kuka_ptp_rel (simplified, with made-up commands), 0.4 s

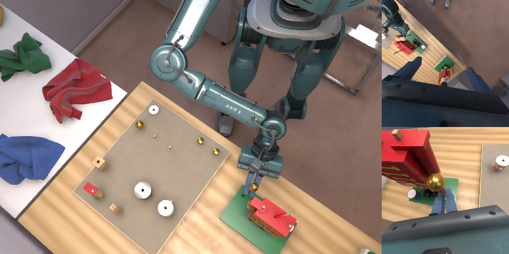R joints 58 29 -88 98 15 -77 -90, 547 -118 901, 69 -13 -71, -18 -98 0, 7. L joints 138 24 -126 65 -47 99 -150, 513 205 1315, 0 0 -100, 0 100 0, 110. Torso joints 479. Base. Camera 685 -266 1767, -34 -4 -94, -10 99 0

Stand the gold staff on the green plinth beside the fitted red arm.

R: PTP_REL {A1 -1.02, A2 -0.81, A3 -0.53, A4 -1.40, A5 -1.23, A6 0.81, A7 0.78}
R: GRIP(22.6)
